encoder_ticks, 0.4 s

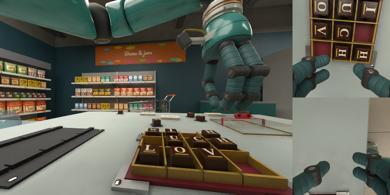R joints 110 93 -52 128 116 -101 -128, 377 -257 135, 1 0 -100, -97 -25 -1, 32, tips 0 -25 145, 12 24 146, -12 24 146. L joints 133 40 -75 104 -70 90 109, 397 -39 103, -2 -1 -100, 97 26 -2, 32, tips 0 25 145, 12 -24 147, -12 -24 146. Torso joints 365. Base. Head 20 0. Camera 177 32 110, 94 35 0, 35 -94 0
3304,3106,1460,3508,3366,895,591,32,0,-25,145,12,24,146,-12,24,146,3557,2499,1196,3234,1249,3075,3291,32,0,25,145,12,-24,147,-12,-24,146,365,0,0,2048,2279,2047

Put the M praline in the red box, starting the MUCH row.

3302,3109,1460,3508,3366,896,588,32,0,-25,145,12,23,146,-12,23,146,3558,2497,1196,3232,1250,3076,3292,32,0,25,145,12,-24,146,-12,-24,146,365,4,-36,2107,2278,2047
